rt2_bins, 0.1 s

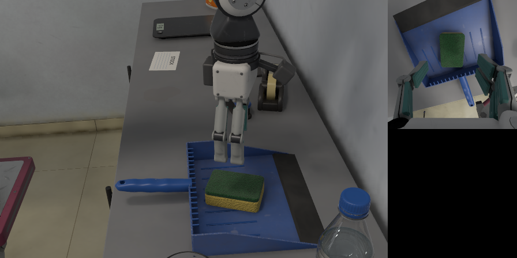R 282 -510 134, 0 0 -100, -94 34 0, 84. Camera -315 -434 552, 83 -1 -55, -5 -100 -5

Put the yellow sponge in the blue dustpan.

1 128 128 128 128 128 128 77
